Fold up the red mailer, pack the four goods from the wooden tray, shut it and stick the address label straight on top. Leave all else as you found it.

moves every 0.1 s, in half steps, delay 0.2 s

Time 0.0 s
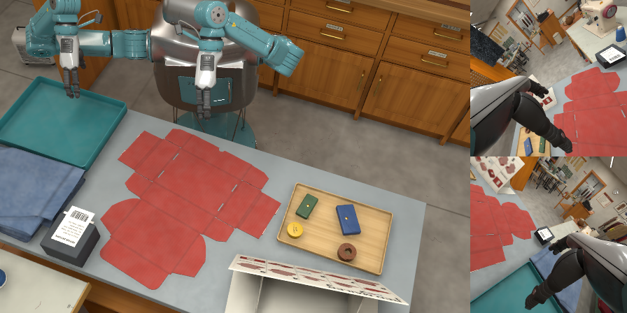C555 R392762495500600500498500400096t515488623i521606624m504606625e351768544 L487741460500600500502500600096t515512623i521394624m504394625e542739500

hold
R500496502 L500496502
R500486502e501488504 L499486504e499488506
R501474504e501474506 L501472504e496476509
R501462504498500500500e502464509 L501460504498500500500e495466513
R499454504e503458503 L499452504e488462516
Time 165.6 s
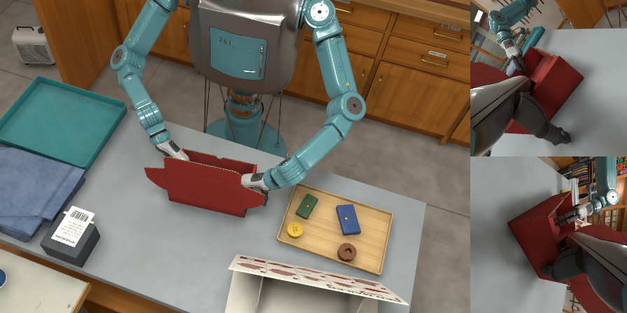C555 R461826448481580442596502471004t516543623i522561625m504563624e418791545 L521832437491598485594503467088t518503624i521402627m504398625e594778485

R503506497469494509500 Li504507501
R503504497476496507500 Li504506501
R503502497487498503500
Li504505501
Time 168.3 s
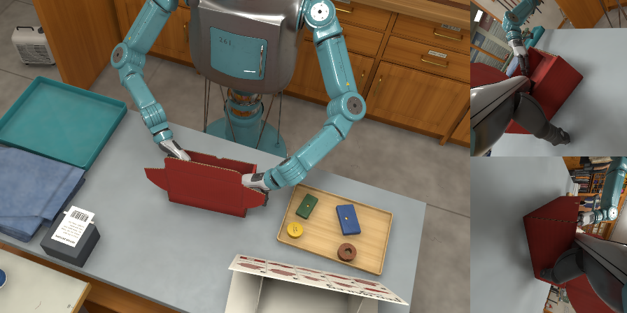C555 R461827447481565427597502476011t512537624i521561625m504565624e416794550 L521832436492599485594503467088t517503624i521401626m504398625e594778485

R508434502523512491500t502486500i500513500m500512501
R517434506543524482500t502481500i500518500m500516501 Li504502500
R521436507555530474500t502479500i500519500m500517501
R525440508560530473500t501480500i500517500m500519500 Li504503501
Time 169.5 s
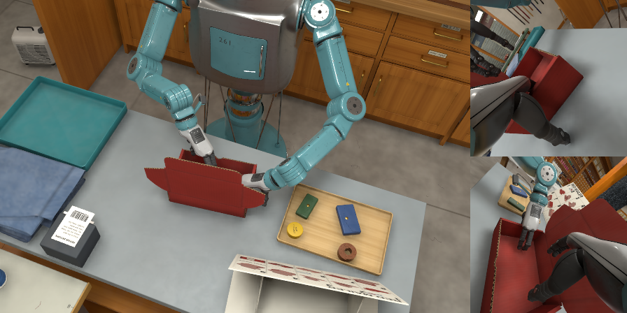C555 R489802448500600496548497412085t515497625i521596625m504598625e439783525 L521832437491599485594503467088t516503624i521401626m504398625e594778485

R501504496 Li503506501
Li503505501
L507526504t499495502i502503501m500503500
L507480506t499490501i500506500m500509500
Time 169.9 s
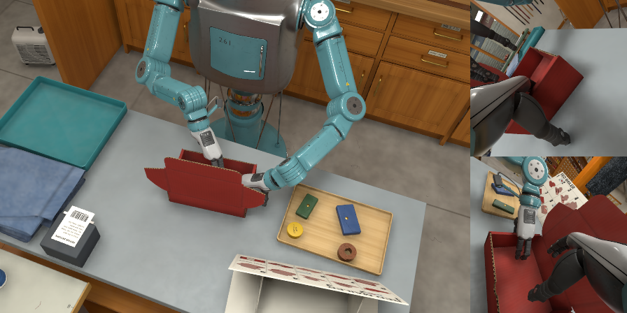C555 R492803448501600496542496409084t515497625i521596625m504596626e442784524 L521832437491598485594503467089t516504624i521402626m504398625e594778485

R500510498 L507424506t499489500i500509499m500512500
R500540500 L502374500499498498500t499494499m500512500
R500578502 L505372503502490500500t500496499i500505499m500505500e524446485
R500600500 L509406504513470507500t500499499m500505500
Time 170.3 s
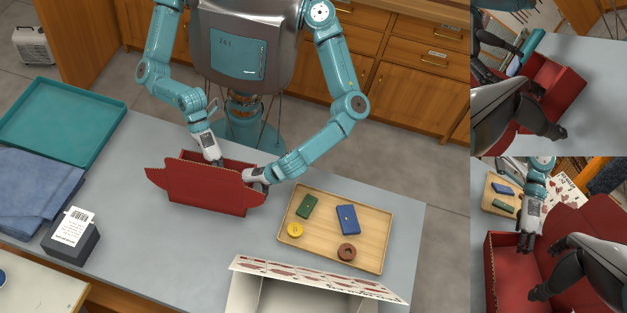C555 R493806447502600496542496409084t515497625i521596625m504596626e442785525 L523817437494599485594500467068t515493625i521410626m504410625e597773483

R500600500 L513442505521450515500t500498500i500504500
R501588502 L518468504526438521500t500495500i500504500m500503500
R501574502500500500500 L518480504528436521500t500499500i500501500
R500558500 L517486506528436521500t500497500i500502500m500502500
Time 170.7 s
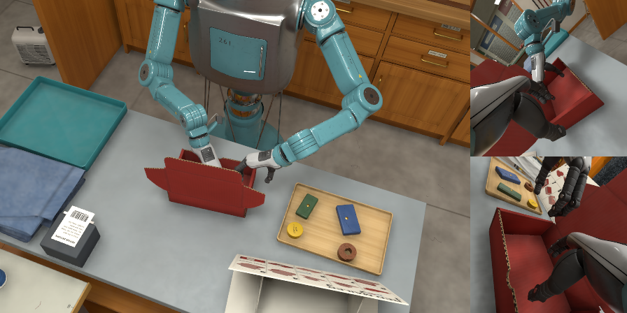C555 R493826447501600496542496409084t515497625i521596625m504596626e443792531 L525802439489599495599511500061t515491625i521415626m504414625e606768485

R500544500 L517486506526436521500t500502500i500500499m500501500
R498534501t500502500 L518486504526436521500
Rt501504501 L516488500528438521500i500499500
Rt502506501 L519492488529440525500e540490530
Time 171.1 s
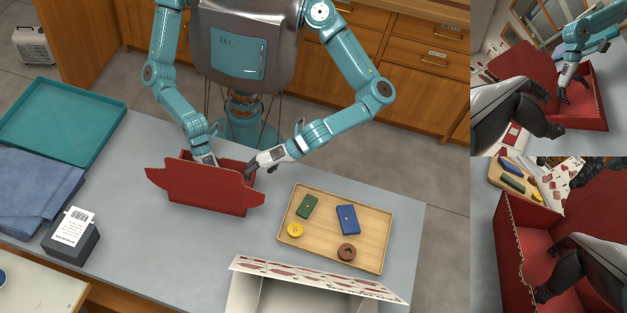C555 R493832447501600497542497409088t514493624i521596625m504596626e445793531 L528799441474596506585520548059t515490625i521416625m504416625e617768492

Rt502507501 L524492475528442531500
Rt502508501 L529496456526444537500
Rt502508501 L531500439527448543500
Rt503509501 L533504432526450547500
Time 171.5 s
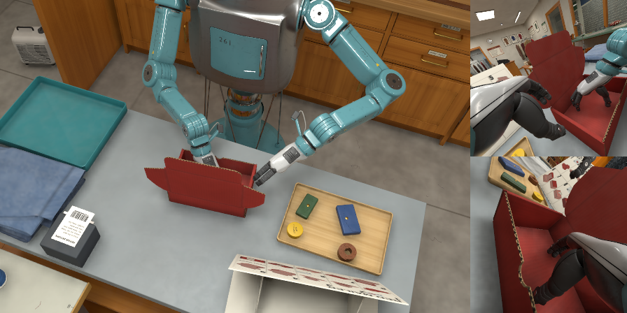C555 R493832447501600498542497409088t514494623i521596625m504597625e445793531 L532796436450586509552521583061t515491625i521415625m504416625e624767498

Rt503509502 L534506428524450547500
Rt503510502 L534504428522450546500
Rt503510502m499498500 L530506427522452544500
Rt503511502 L519516418521456542500
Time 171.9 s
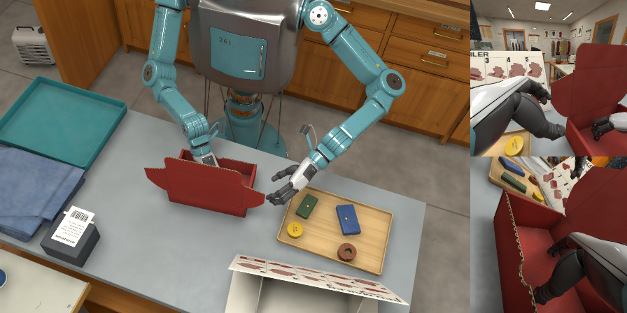C555 R493832447501600498542498409087t514494624i521596625m504597625e445793531 L539795419420560497506513599061t515491625i521415625m504416625e624771501

Rt503512502 L505528409518462535500
Rm500498501 L478542411509478521500
Rt503513502 L452552427503492507500
Rt504514502 L435548472
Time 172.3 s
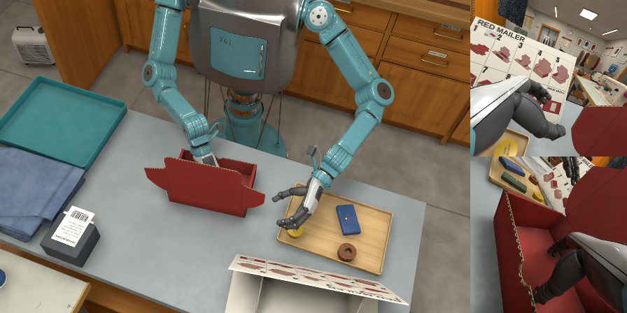C555 R493832447501600498543498410087t514494624i521596625m504597625e445792531 L539800403411543485484501599061t515491625i521415625m504416625e613780496

Rm500497501 L435534515
Rt503515502 L458518523
Rt503516502
Rm499497500
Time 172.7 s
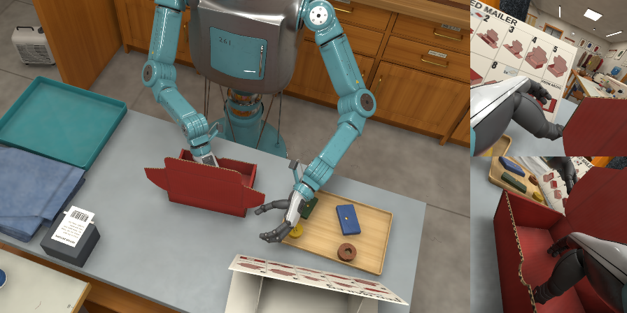C555 R493832447501600498543497410087t515495624i521596625m504597625e445793531 L527806402411543484483501599061t515491625i521415625m504416625e604785495

Rt503517502
Rm499496500
Rt504518502
L497504497
hold
Rt504519502 Lt500501499
hold
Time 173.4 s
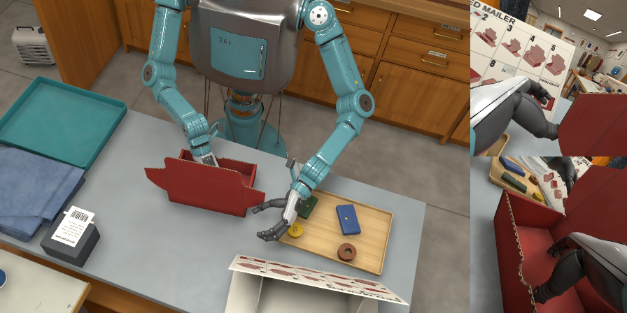C555 R493832447501600498543498410086t515495624i521596625m504597625e445792531 L526807402411543485483501599060t515491625i521415625m504416625e604786495

Rt504520502
hold
Rt504521502m500496501
L502502509
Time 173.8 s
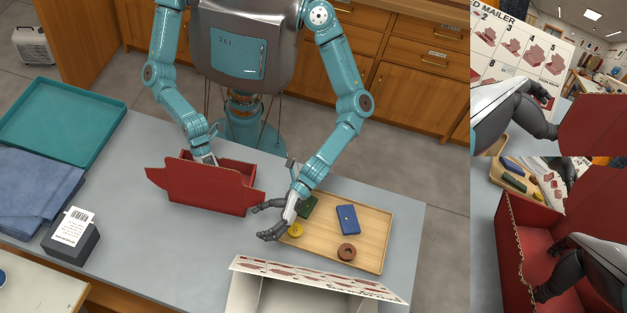C555 R493832447501600498543498410086t515495624i521596625m504597625e445792531 L526807402411543485483501599060t515491624i521415625m504416625e604786495

Rt504521501 L511502531t500501501
Rt504522501 L513498550t500502501e539510536
Rm500496500 L509494556e538512540
L498486553502504499500e527510533
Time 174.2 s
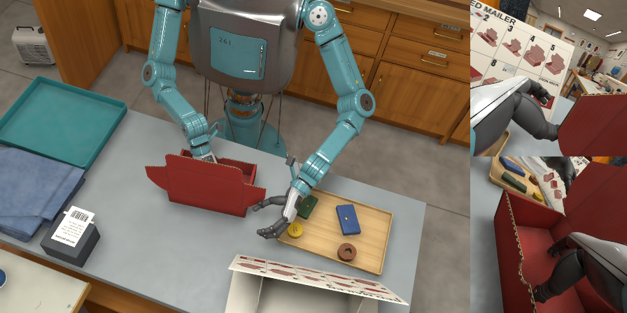C555 R493832447501600498543498410086t515496624i521596625m504597625e445793531 L528807407411543484483501599059t515490624i521415625m504416625e608787499

Rt504523501 L485480546503508495500e518502519
L473470537502510492500t502505500e510492500
L463466526504512491500
L455462516504512491500t503506500
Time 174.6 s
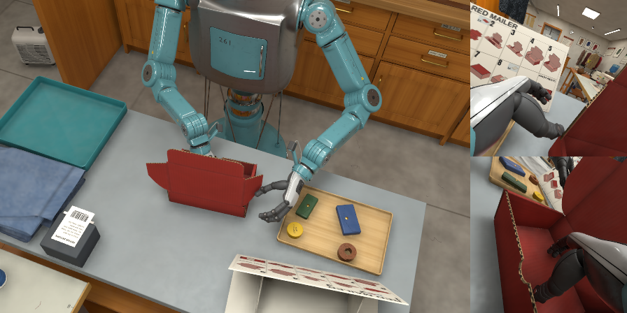C555 R493832447501600498543498410085t515496624i521596625m504596625e445793531 L527803418412546487486501599058t514488625i521415625m504416625e613788504

L453464507504510493500
L449472498501506496500t503505499
Rt503523502 L445486489500504498500t503503499
L456496487
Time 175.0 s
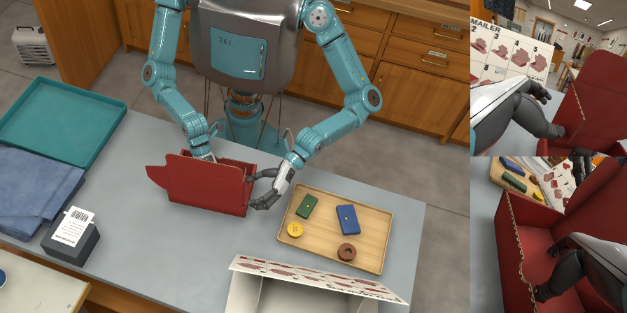C555 R493832447500600498543498410085t515496624i521596625m504596625e445793531 L518795422414551495494500600062t514493625i521415625m504416625e608786498

L478500491t503500500
Rm500496501 L493502494t503499501
Lt502498501
Rm501496501 Lt502497501
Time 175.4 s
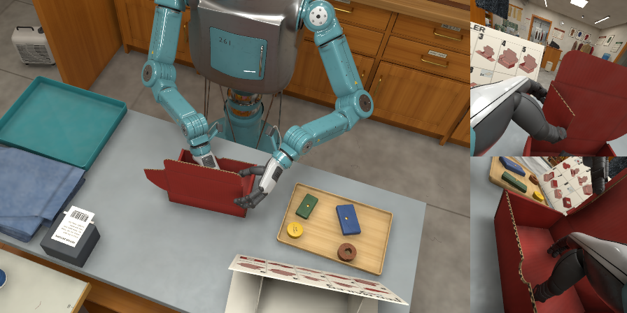C555 R493832447500600498542498409084t515497624i521596625m504596625e445793531 L511793421414551496495500600065t515495624i521415625m504416625e603787495

hold
Lt501497500
hold
L497504495t499496500i500505500m500505500
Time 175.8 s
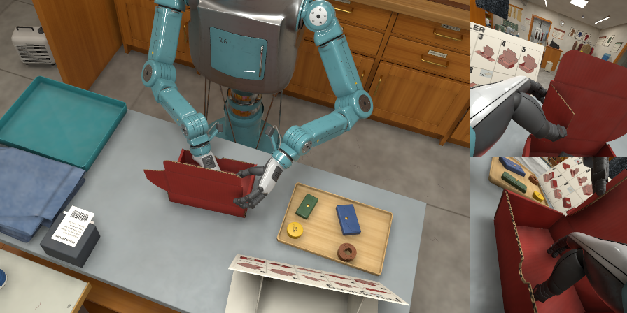C555 R493832447501600498542498409084t515496624i521596625m504596625e445793531 L511793421414551496495500600062t516492625i521415625m504416625e603787495

L495504497502502499500t499495500
L493504496504504499500i500505500m500505500
Rt502522501 L491504494t500496500i500505500m500505500
L489504495502502500500t500496500i500505500m500505500
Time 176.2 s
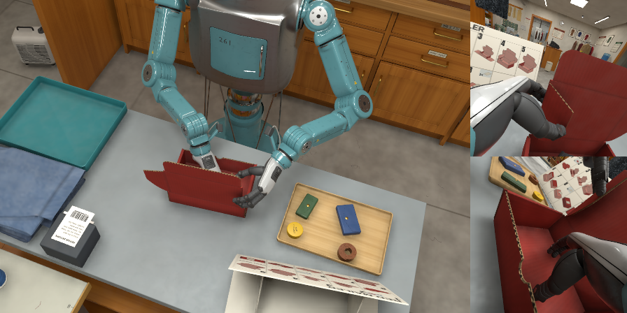C555 R493832447500600498542498409084t515497625i521596625m504596625e445793531 L510793422414552497496499600055t515489625i521419625m504420625e603786495

Rm500497500 L491504496502504500500t500496500i500505500m500505500
L491504496504504501500t500501500i500505500m500505500
L491504496504504501500i500505500m500505500
R498532501497500497500 L489504495502504500500i500505500m500505500
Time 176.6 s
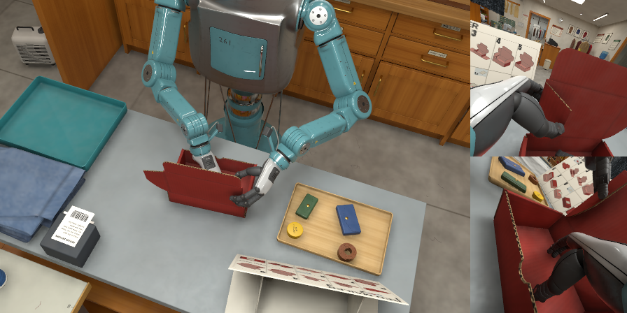C555 R493832447500600498542498409084t515497624i521596625m504596625e445793531 L508793422414551501499497600045t515486624i521425625m505426625e601786494

L489502495502504500500i500505500m500505500
L488502497504504501500i500505500m500505500
Rm500497501 L491502496i500505500m500505500
L491504496502504499500i500505500m499500500
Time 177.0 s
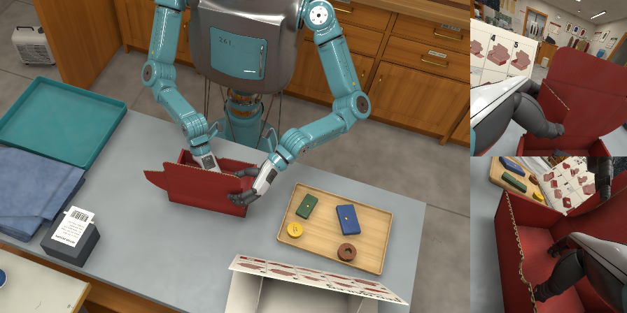C555 R493832447501600498542498409084t515497624i521596625m504596625e445793531 L506793422414551504502495600043t514489624i521431625m505431625e600785492

L490504498502504499500i500506500
L488504497504504501500t501497500i500501500m500501500
L491504496504504501500t501486499i500506498m500505499
Rt502521501 L493502494t502475496i499512495m501509497
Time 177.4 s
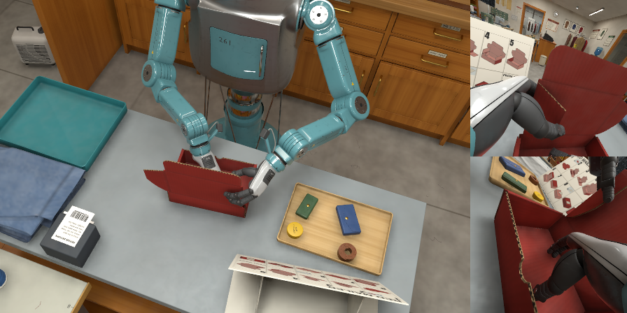C555 R493832447501600498542498409084t515497624i521596625m504596625e445793531 L504793422414551507505493600041t515490624i521435626m504432626e599785491

Lt502468493i499518493m500510496
Lt501472494
Rm500497500 Lt499474493i500518494m500511497
Lt499488497i500514495m500508499
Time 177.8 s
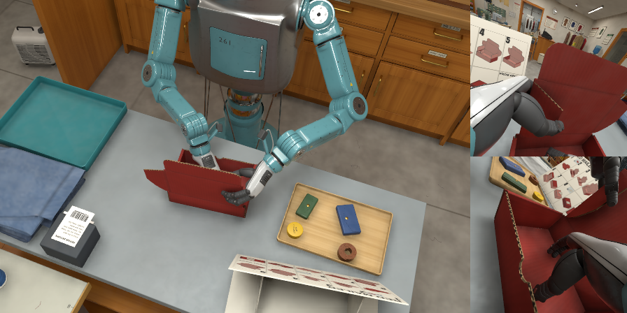C555 R493832447501600498543498410084t515497624i521596625m504596626e445793531 L503793422414551509506492600016t517473623i520443623m504440623e598784491

Lt500487496i499516494m501508498
Lt500488497i499514495m501508498
Lt499491498i500511497m500506499
Lt500489497
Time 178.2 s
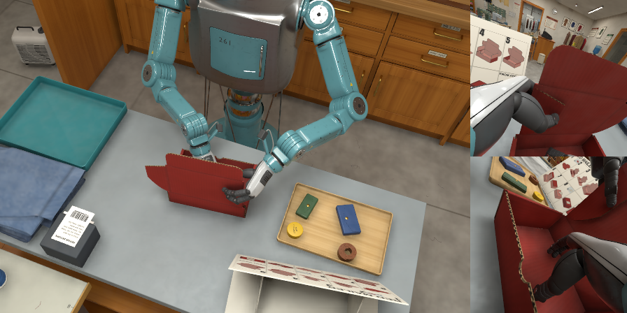C555 R493832447501600498543498410084t515497624i521596625m504596625e445793531 L503793422414551509506492600006t515468622i518448623m505446623e598784490

L503504497500498500500t500494498i499505498m500502499
L511504496498496500500t500499499i497500499m501499499
L517504496496494499500t500500499i497498499m501498499
L522502493496492499500t500501499i498498499m500498499
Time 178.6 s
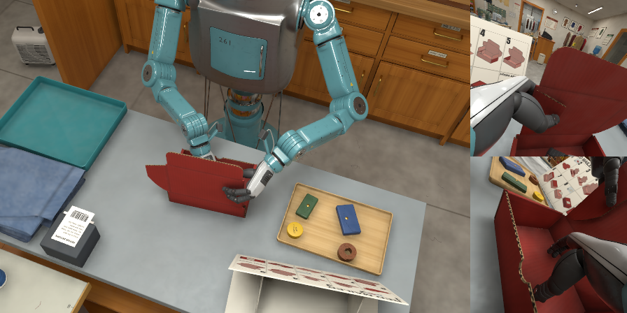C555 R493832447501600498543498410084t515497624i521596625m504596625e445793531 L504793422414551508505493600007t515470623i521449624m504446624e598785491

Rm500498501 L520502492496492499500t500501500i499497500m500498500
L518502492496492499500t500502500i499498500m500497500
L518502492496492499500t500508501i500486501m500490500
Rt501520501 L518504494496492499500t500515501i501481501m500483501
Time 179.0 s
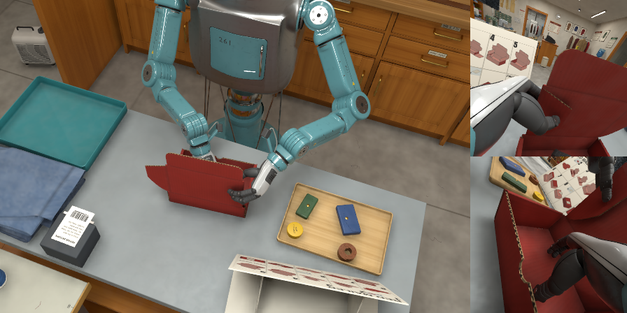C555 R493832448501600498543498410084t515497624i521596625m504596625e445793531 L508793421414551502500496600014t515473623i518444624m505442624e601786493

L533506500496494499500t500522500i502473500m500476500
L555508509498496501500t501524500i503479501m500481501
L573520505499494504500t501516499i502489500e562488535
L576536491499492506500t500502501
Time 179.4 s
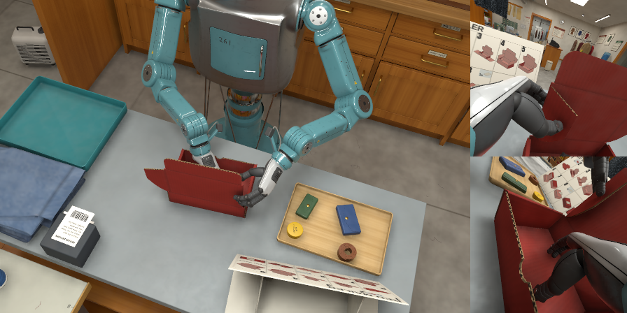C555 R493832447501600498542498409084t515497624i521596625m504596625e445793531 L514793421415552496495499600053t515490624i519421625m505422624e607786497

Rm501498500 L582530493498492508500t500493501
L594502510499492506500t500491501
Rm501499500 L580486519499496504500
L538490511t500497500i500500501
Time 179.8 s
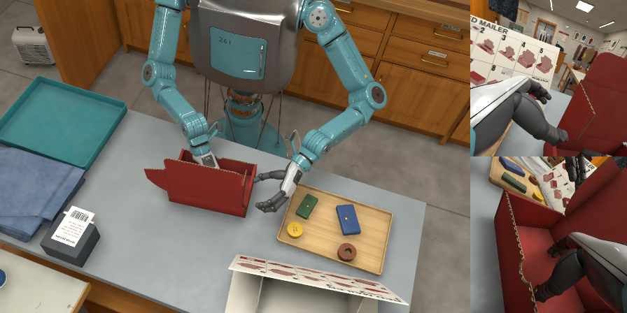C555 R493832447501600498542498409084t515497624i521596625m504596625e445793531 L534797422413547489488500599064t515494625i521415625m505415625e621782505

hold
hold
L499504496
hold
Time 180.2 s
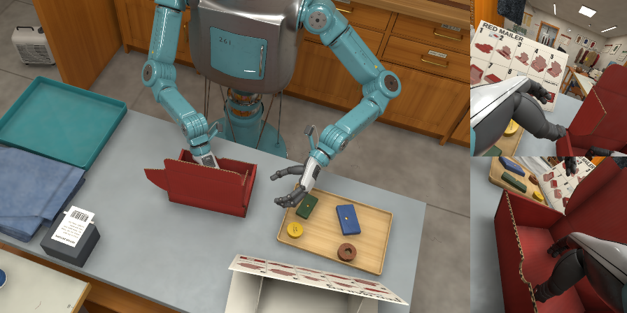C555 R493832448501600498542498409084t515497624i521596625m505596625e445793531 L539795423412547489488501599062t516492624i521415626m505415625e625779508

hold
Rm500499501 L499504494
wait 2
L501502496
Rm500499500
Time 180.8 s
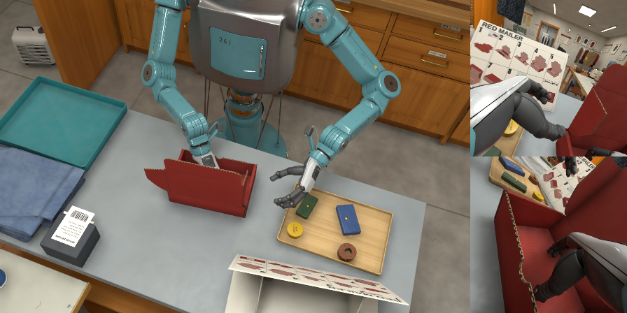C555 R493832448501600498542498409084t515497624i521596625m504596625e445793531 L539795423412547489488501599062t516492624i521415626m505415625e625779508

R498524500t501513501i500498500m500497500 Lt500503500i500496500m500496501
R498478500t500511500i500492500m500492500 Lt500509500i500491500m500491501
R498422500t500504500i500499500m500499500 Lt500511500i500490500m500490500
R496374499t500509500i500492501m500495500
R486370505497502495500t501521498i500484499m500491499e473460475 L496498507499504498500t500504500
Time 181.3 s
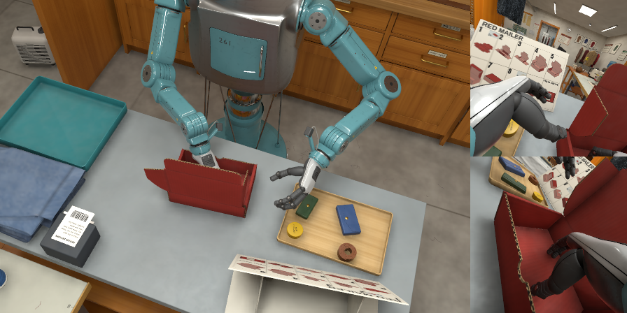C555 R492825447501600498542498409069t515506625i521591625m504591625e443791530 L539796422412547490488500599076t515499625i521407626m505408626e625779508

R447400514500506484500t500503500i500497500m500495500e441474498 L485500529490522481500
R404432522503512472500i500499499m500496500e405488529 L472502555480542464500
R378456531502514466500t499490500 L464500572475552457500
R369468531501516463500 L462498575474556455500
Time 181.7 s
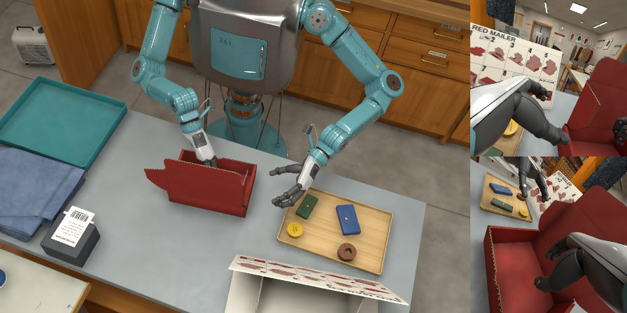C555 R482803450512599496537492408057t515513625i521584626m504586625e431786530 L537796429418557499504509600083t515503625i521404626m505404625e628773506

R372476519502524457500 L460500575474556455500
R378482502501532451500 L454502571476554455500
R398490480502540449500 L430508559477550451500
R420498463502546449500 L404514541473544448500
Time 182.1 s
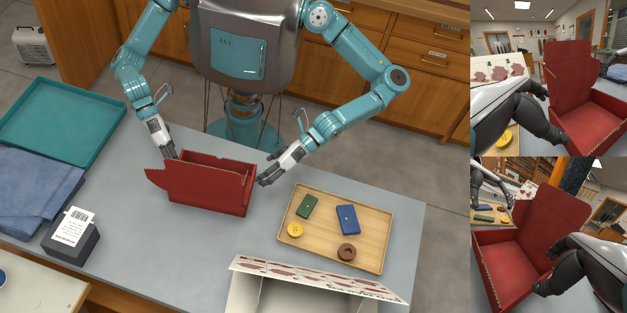C555 R457796455541591491517483403061t515509624i521584625m504585625e416790545 L529797445444582512547519586083t515503625i521404626m505404625e627768502

R435504454504550450500 L380518513473534450500
R440506451504550450500 L366524493474522453500
R442506451502550449500 L371538488477516458500
R445508448501550451500 L392556489482512465500
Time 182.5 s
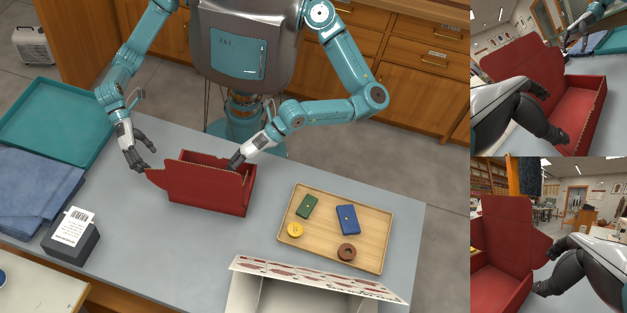C555 R442795445566570473476486404061t515509624i521584625m504585625e418794549 L507801450480598505573512567083t515503625i521404626m505404625e602774486

R451518437502546455500 L436584491488506481500e424520490
R463528423502538464500 L477606494
R492544414501522480500 L499612498
R519554418e526466442 L502602499
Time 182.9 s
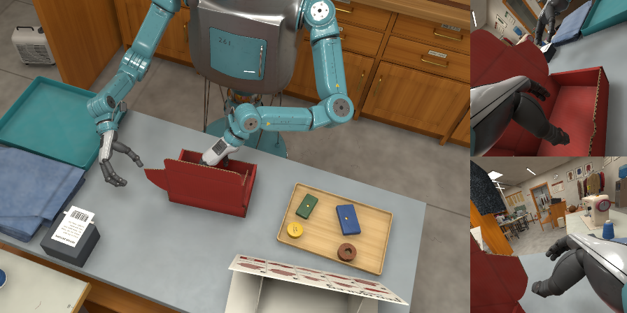C555 R431798432573547450444500417061t515509624i521584625m504585625e425796544 L492817448496600496579505562083t515503625i521404626m505404625e583778483

R548546454e513484472 L500580498
R565530493e509510504 L500558500500500500500
R552516506e509516513 L505540503
Re505508505 Lt501495501
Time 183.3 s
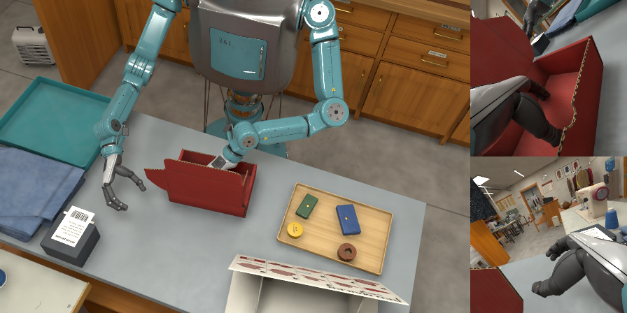C555 R439806422573544447441502419061t515509624i521584625m504585625e429793538 L491831448496600496579506561088t514507624i521404626m505404625e582784486

L510538500t502494501
Lt503493501
Lt503492501
Lt503491501
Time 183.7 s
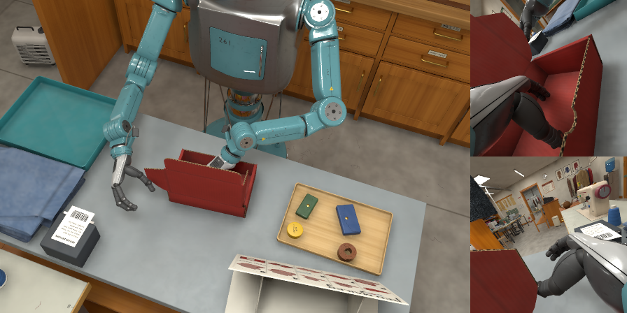C555 R441807422572545447441501420061t515509624i521584625m504585625e430794538 L491832448498600498579503561087t514507623i521404626m505404625e581783485

R501500496
Lt503491501m499500500
Rt501500500 Lt503491502
R501502496 Lt503490502
hold
Lt503489502
R502500511 Lt503488502
R506498534500502500500
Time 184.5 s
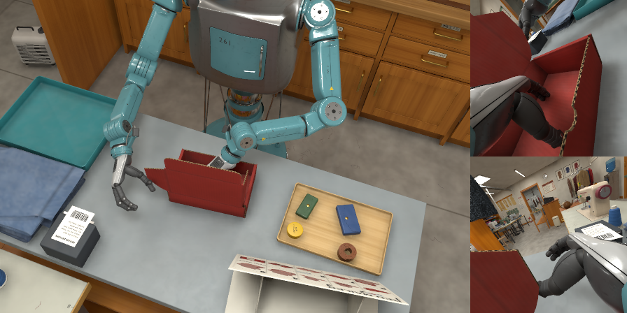C555 R441807422572545447441501419060t515509624i521584625m504585625e430793538 L491832448498600498579503561086t515505624i521404626m504404625e581783485

R510496552 Lt503487502
R516492555 Lt503486502
R524484547502498500500t501497500 Lm501500500
R535476535503492503500 Lt504485502
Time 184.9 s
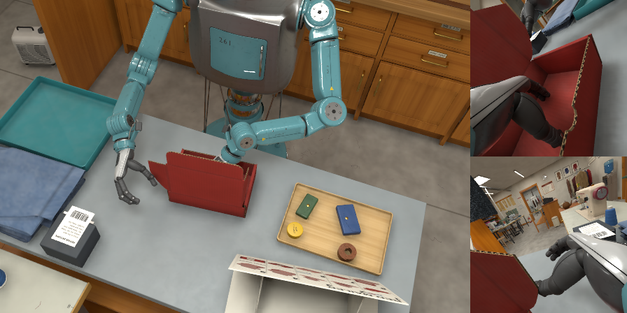C555 R444806431572545446440501420058t515511624i521584625m504585625e429800547 L491832448498600498579502561086t515505624i521404626m504404625e581783485

R540468520507490506500t502496500
R545464509508488508500t502495500 Lt504484502
R548460495507488506500t502494501
R549462485505490505500t502494501
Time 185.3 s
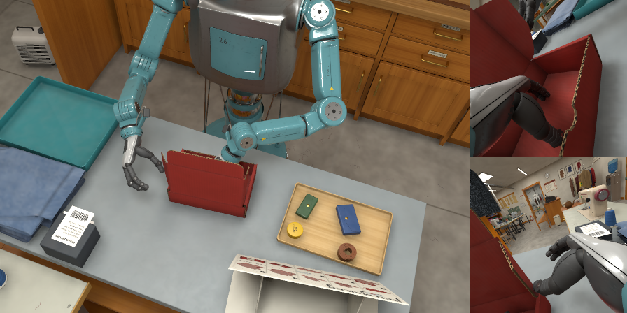C555 R450800437573549451444502417058t514512624i521584625m504585625e429801549 L491832448499600498579502561086t515505624i521404626m505404625e581783485

R547472476503492503500t502495500 Lt504483502m499500500
R547486466t503497500e507474463
R536496470502500500500e498476473 Lt504483502
R516502483t503500500 Lt504483502
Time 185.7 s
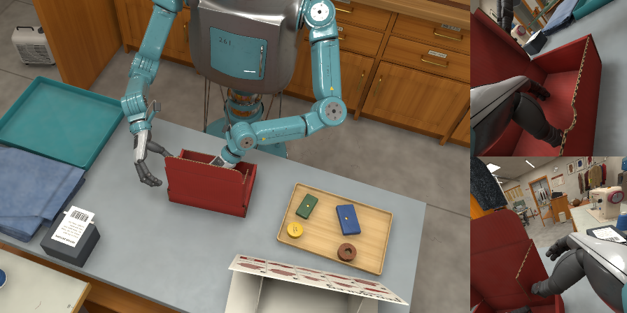C555 R460793434574552458449502414063t514506625i521584625m504585625e431796541 L491832448499600498579502561085t515504624i521404626m504404625e581783485

Rt502501500 Lt504482502
Rt502502500
R499502496t502502500 Lt504482502
R501502494500498500500t500505500i500495500m500495500
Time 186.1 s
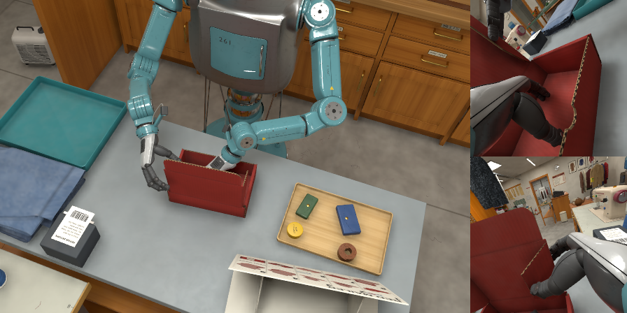C555 R464793431574553458449503414064t515506625i521584625m504585625e430795539 L492832448499600498579502561085t515504624i521404626m504404625e581783485

R504502493502498499500 Lt504481502
R508504494502496499500t500505500i500495500m500495500
R508504492502496499500t500505500i500495500m500495500
R508504492502496499500t500505500i500495500m500495500
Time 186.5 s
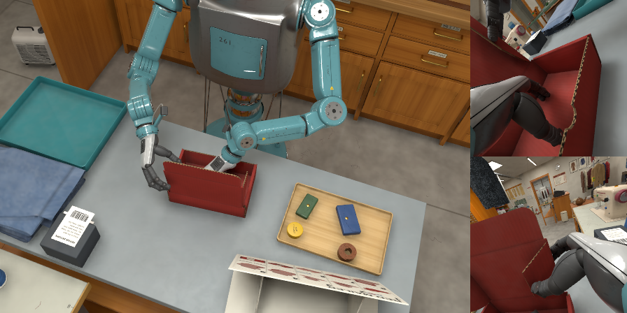C555 R465793431575553460450504413056t515509624i521580625m504581625e431794539 L492832448499600498579502561084t515504624i521404626m504404625e581783485

R508502492502496499500t500499500i500495500m500495500e494492492
R508504494t501499500i500496500m500495500e489488493 Lt504481501
R508504494502498499500t501498500i500496500m500495500e489488493
R510502494502496499500i500496500m500495500e494488492 Lt504480501
